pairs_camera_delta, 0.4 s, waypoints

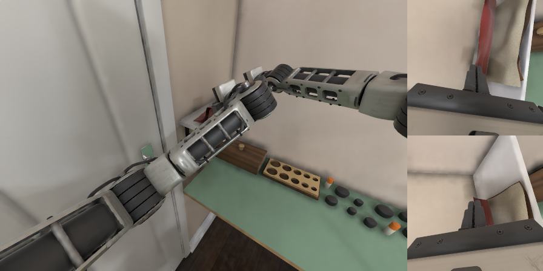R 164 -192 640, -25 -15 96, 41 88 24, 2. L 44 -96 501, -28 -14 95, 41 88 25, 2. Base. Head 0 34. Camera 615, 0 -83 -56

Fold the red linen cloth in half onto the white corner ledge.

R: position x=+14 y=+20 z=+0 rotation rx=+0.0 ry=-0.1 rz=+0.0 grip=-2 | L: position x=+15 y=+19 z=+0 rotation rx=+0.1 ry=+0.0 rz=+0.0 grip=-2 | base forward=+0 left=+0 turn_left=+0.0 | head pan=+0.2 tilt=+0.0
